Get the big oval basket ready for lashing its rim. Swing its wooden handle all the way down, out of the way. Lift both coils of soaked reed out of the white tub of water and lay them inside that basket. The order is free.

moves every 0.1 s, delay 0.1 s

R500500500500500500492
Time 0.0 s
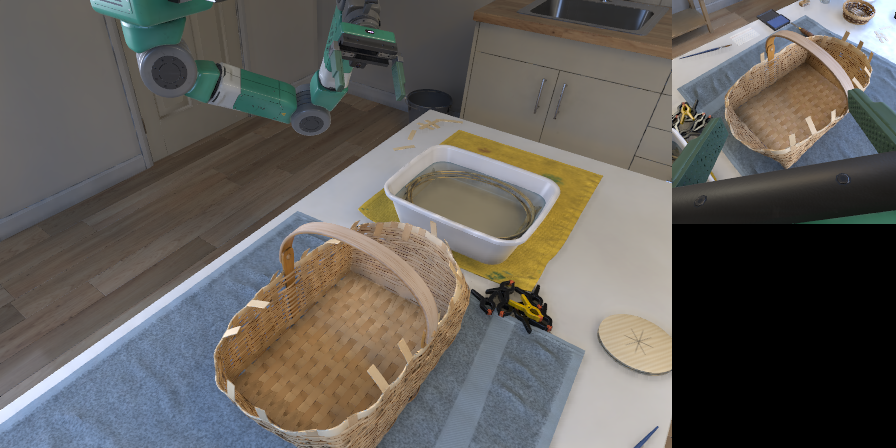C539 R516593460509552415407474474110e483639540

R499503493500499503500
R498507483501497508488
R496511471501495512500
R495514463502494516490
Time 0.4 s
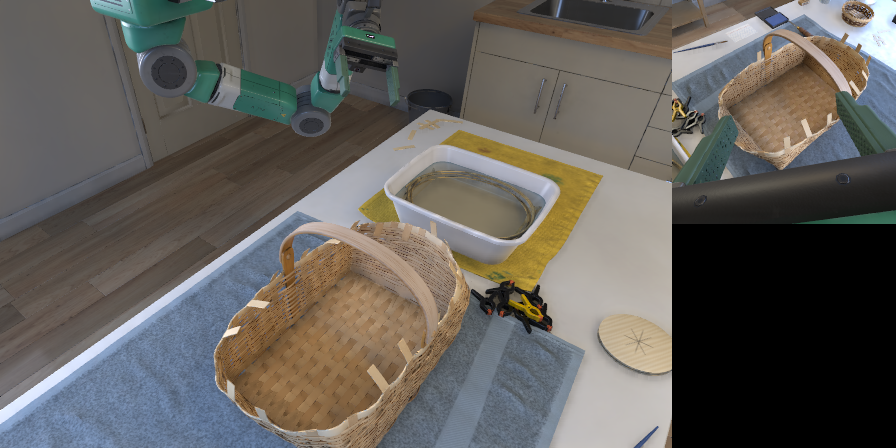C539 R515595456508553416410468471090e484639539

R494516460502493518500
R494516459502492518491
R494516458502492518500
R494516458503492518494
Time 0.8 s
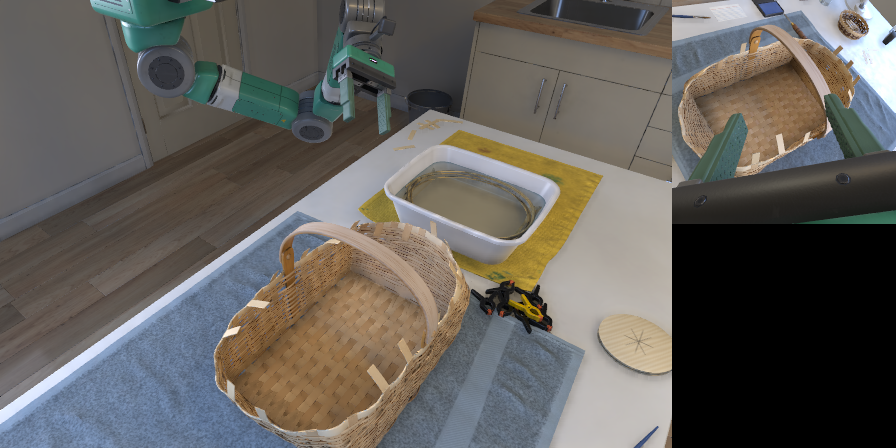C539 R513602438502557418425446461071e486639528

R494517458503492518500
R494518457503492517496
R494521455503492517500e500504469
R494523453503492516500
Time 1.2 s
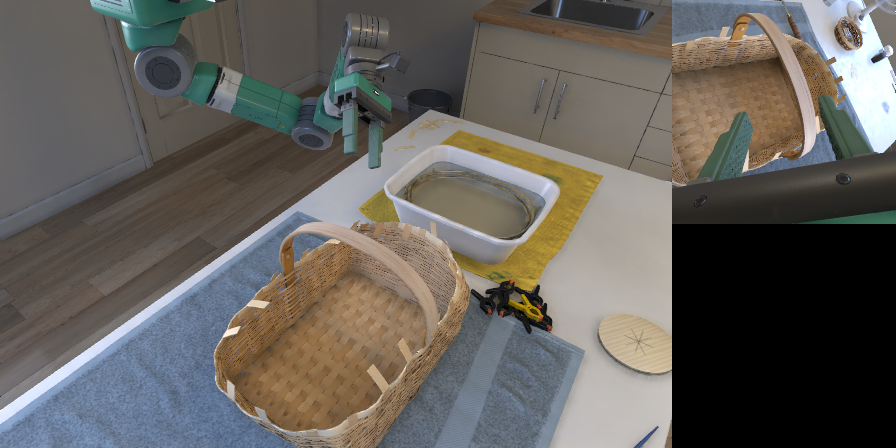C539 R510609420496561421445432451061e487639517

R494523457502494513500
R495519466502495509500
R498511480501497505500
R499505492
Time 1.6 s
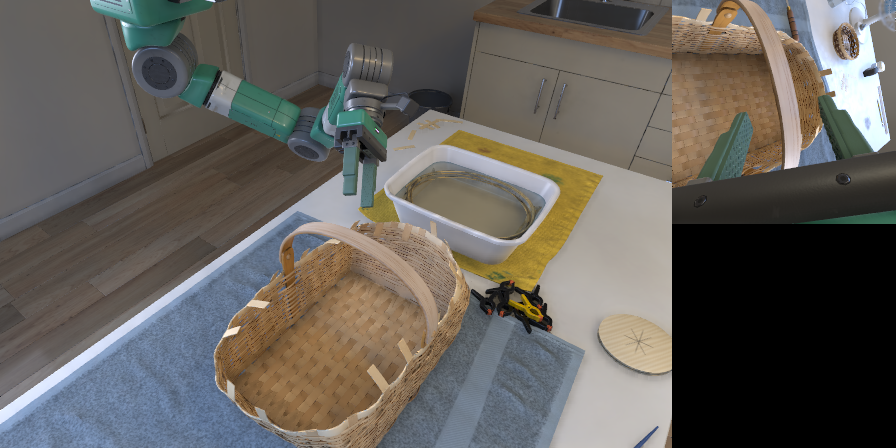C539 R508617406492562422459427445061e487640508

R500501499
hold
hold
R501506492500500500497
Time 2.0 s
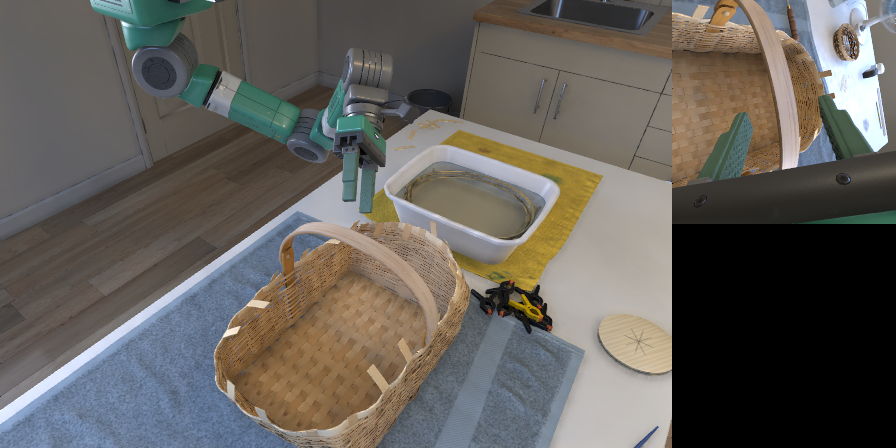C539 R508617406492562422459427445061e486641508

R501513483500500500493
R500518475
R499520472500500500495
R500521473
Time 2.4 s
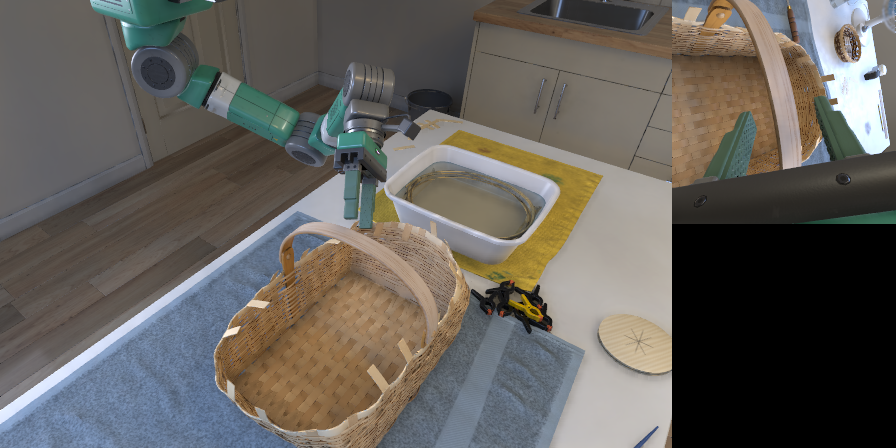C539 R509623398492562422459427445049e485642504

R499520474500500500494
R498519477
R498517479500500499495
R498514482
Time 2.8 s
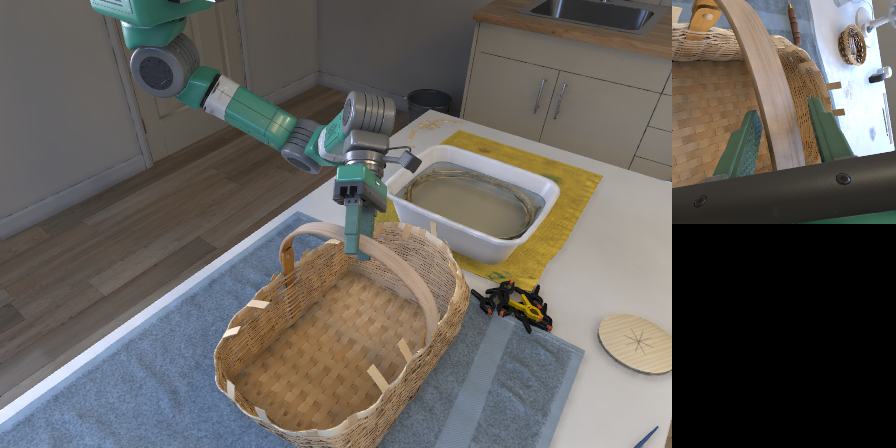C539 R508631388492563422459427445038e484643499

R499511486
R499506492
R500503497
hold
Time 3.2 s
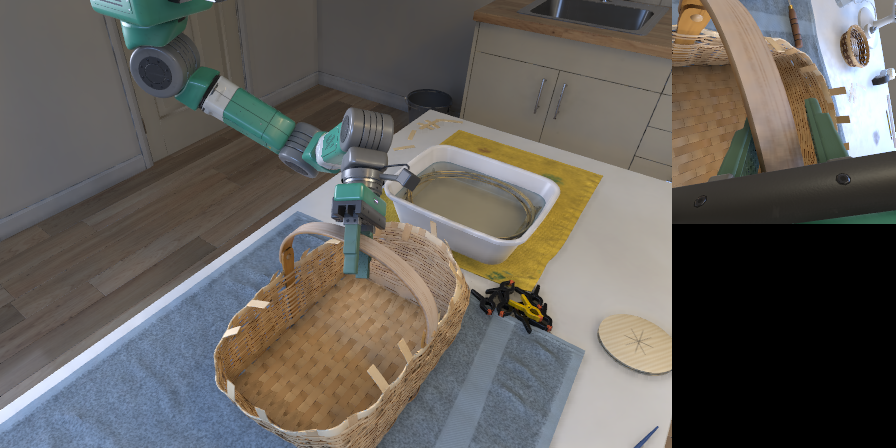C539 R508634384493563422459427445038e483644497

R500500500500500500462
hold
hold
hold
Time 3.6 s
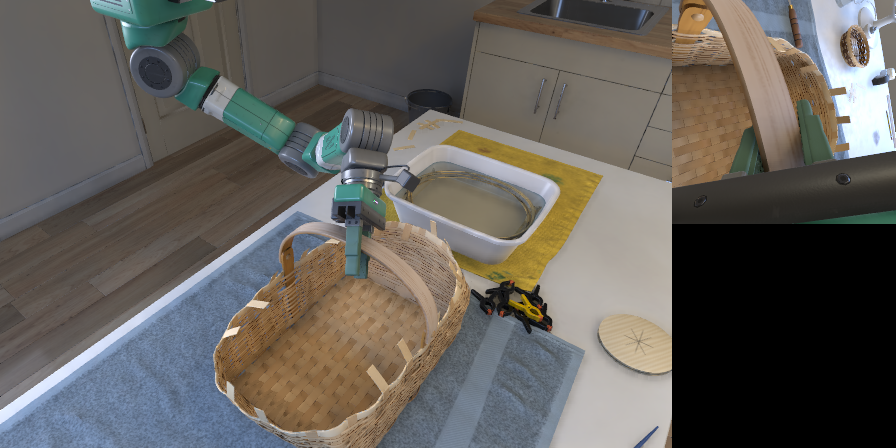C539 R508634384492562422459427445024e483644497

R500500500500500500500
hold
hold
R500504500
R500509500
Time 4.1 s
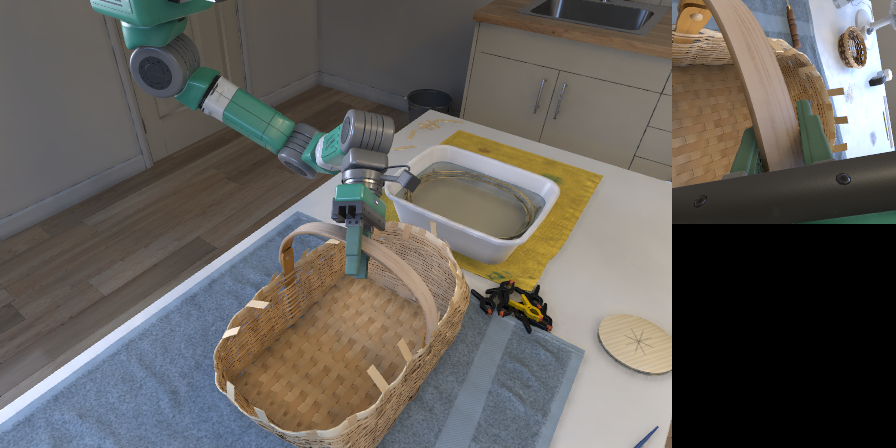C539 R508634384492561422460426446024e483644497

R498511498502500498500
R495513495504500497500
R493515491507500494500
R491516488510500492500
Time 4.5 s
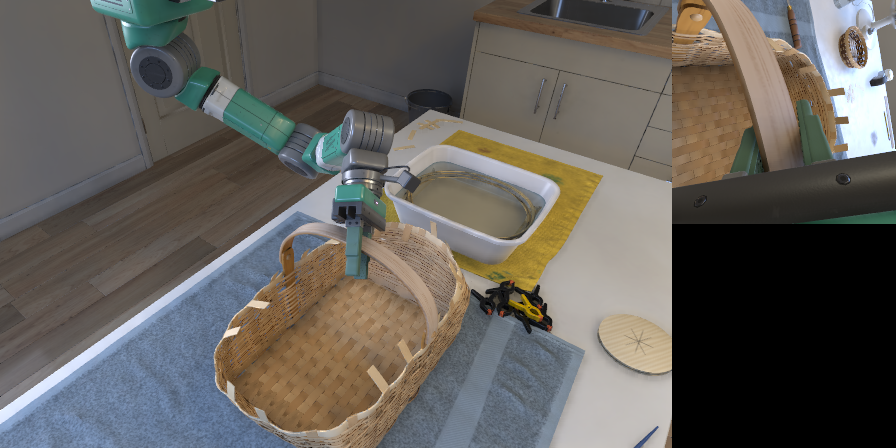C539 R507634383493563423459428445024e483643496

R490519488514500490500
R490520488516500488500
R491521489518500487500
R492521491518500486500
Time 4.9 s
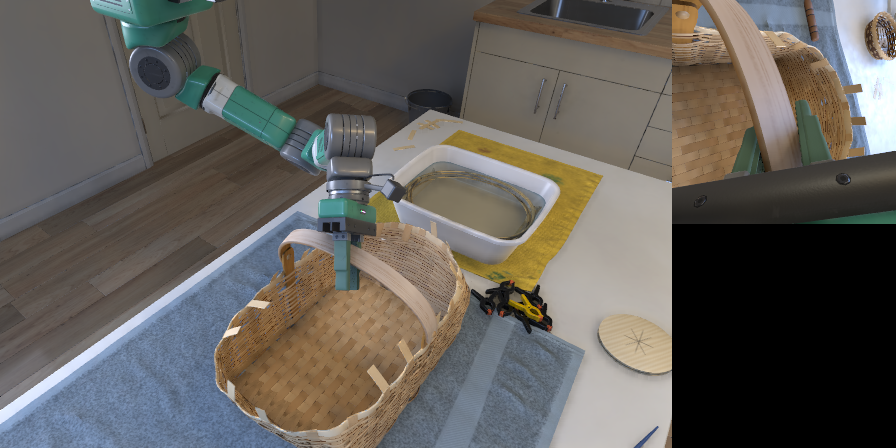C539 R503637378502575434450444434021e485636489

R494521492518500486500
R495520494518500486500
R496520495519499486500
R497520496518499487500e493484473
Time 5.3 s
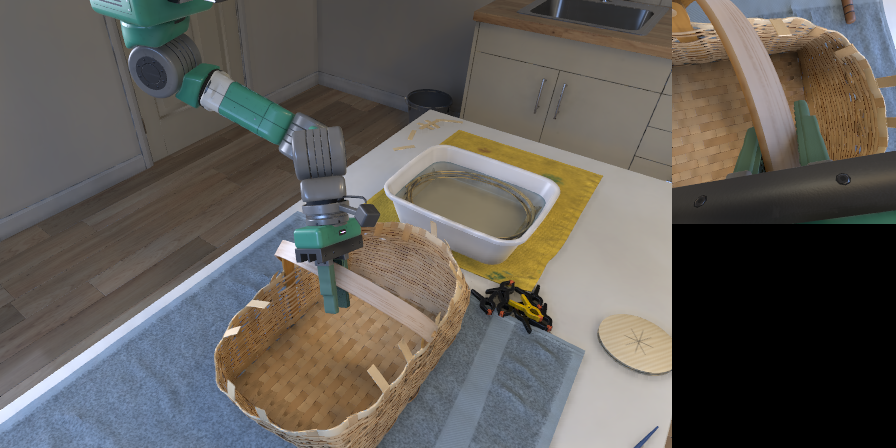C539 R500644374515587453443469424019e485627479

R497520497518499486500
R498520498518499486500
R499520499518500486500
R500520499518500486500
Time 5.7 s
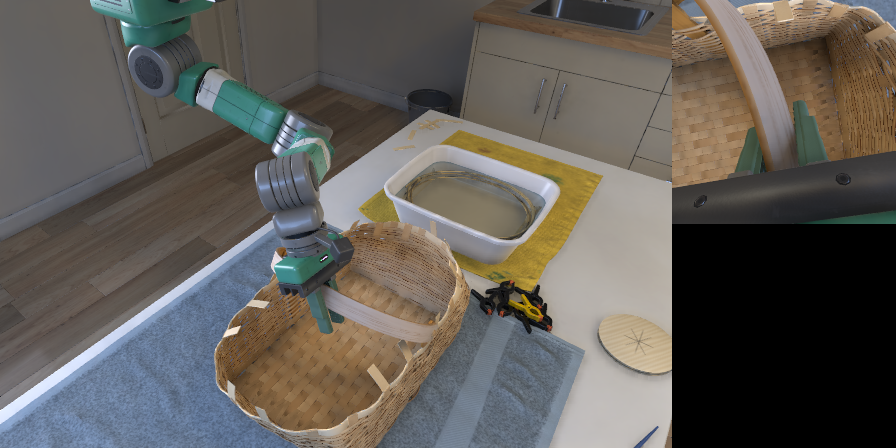C539 R499651372530592473440496420018e481622470

R500520500518500486500e488484475
R501520502518499486500e487484476
R502518503516499487500e487487478
R502517503514500488500
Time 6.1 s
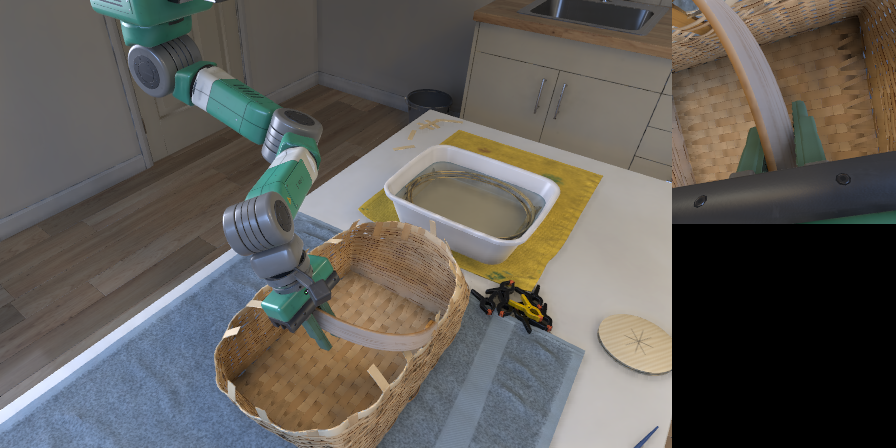C539 R498659372545589493442524422016e477617461

R503515503512500490500
R503512503510500492500e489496485
R502508502e494495492
R501508503
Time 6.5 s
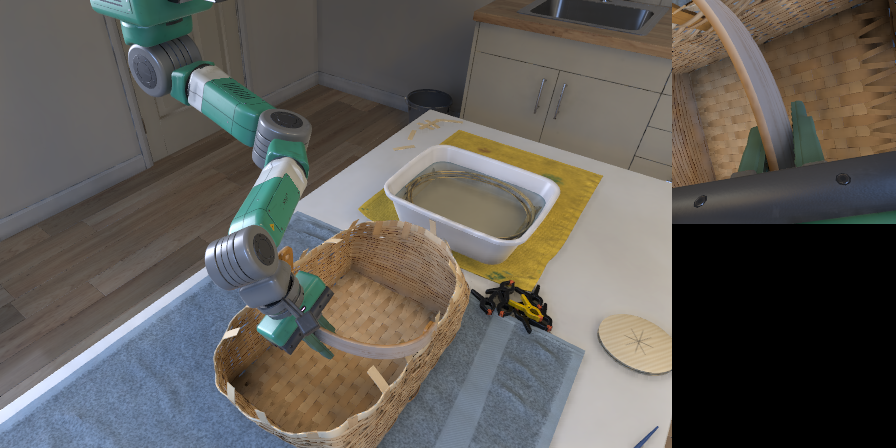C539 R499662372553585504444538426015e474615457

R501508502504499496500
hold
hold
hold
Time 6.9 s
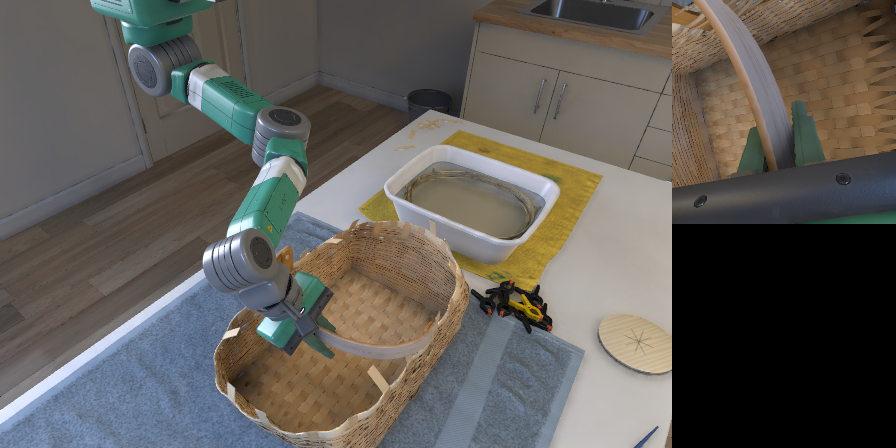C539 R499662373554584505445539427016e474615457

R500504501
R500501500503500497526
R501500500
hold
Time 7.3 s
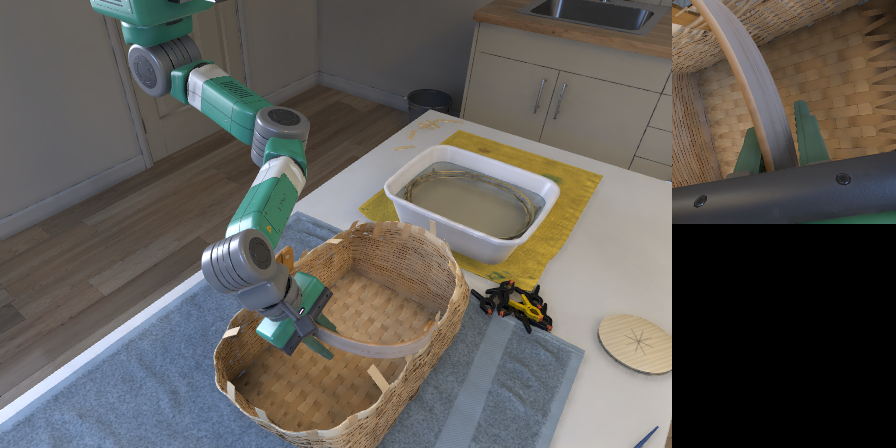C539 R499663373554584506445541427041e473614456

R500499500
hold
hold
hold
R493489499498498500500e501490498
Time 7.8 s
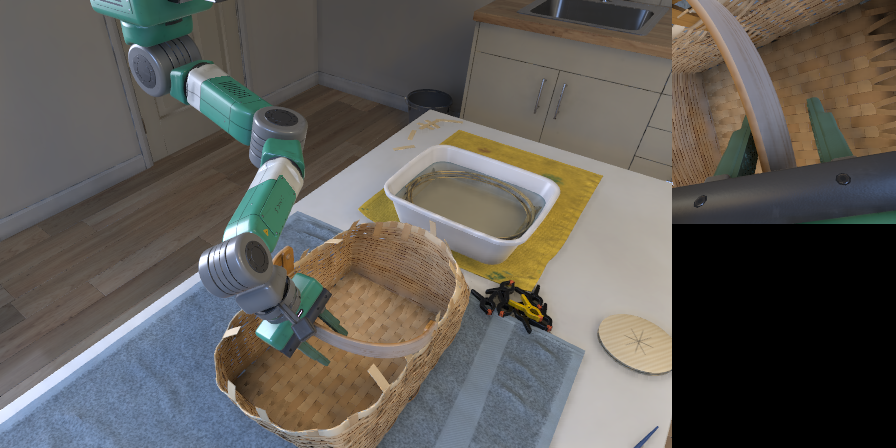C539 R499662373556583507446542428042e473614455

R486478498497496500503e501481497
R479467497496495499500e500477496
R477462498496493499500e498471495
R483460502494491499500e501465498
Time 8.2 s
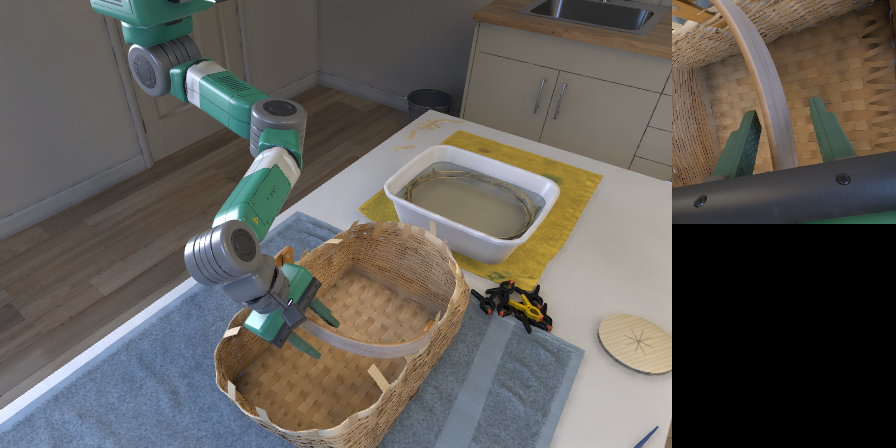C539 R493653372556582506450540423045e473606454

R493461508492488499500
R511470517491486499500e512464515
R524479524490484499500e517465524
R534484528489483499500
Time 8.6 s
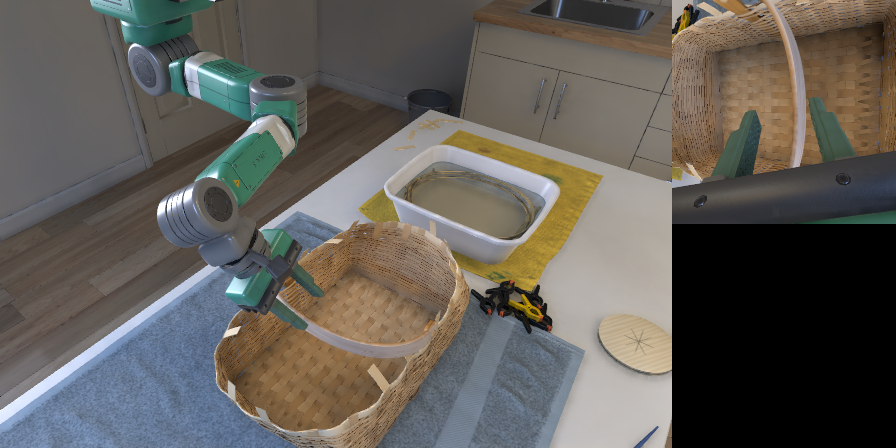C539 R493639376557582506464531412045e477592459

R535487529489483499500
R536489530489483498500
R537491530489483498500
R537495532489483498500
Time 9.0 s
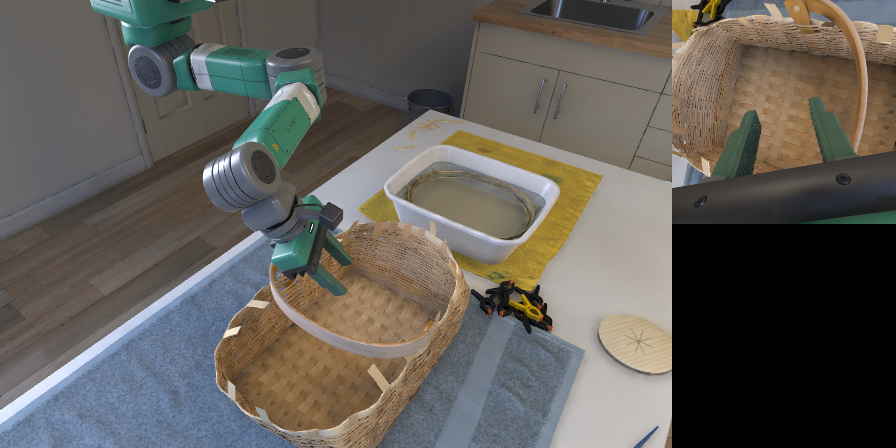C539 R507634388557582507487517402045e485589471

R538498534489484498500
R538500536489484498500
R538501536488484498500
R539502536488483498500
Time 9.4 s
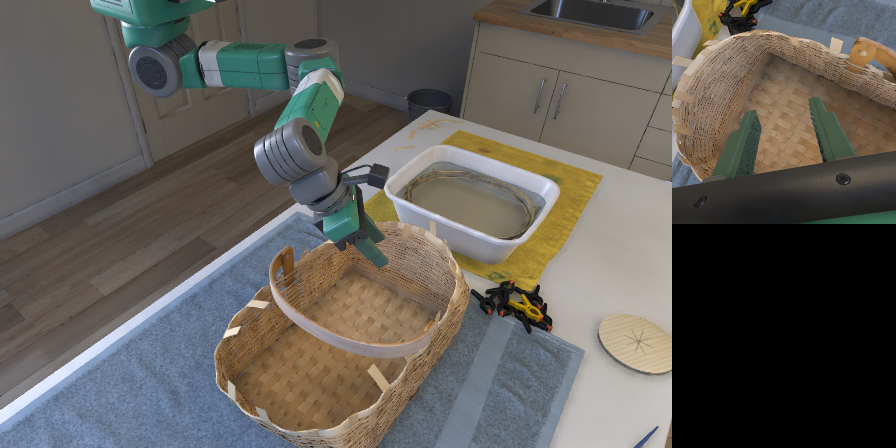C539 R522633401557582507509502400045e491590486

R539502537489483498500
R538503536489484498500
R538502537489484498495
R539502537488484498500
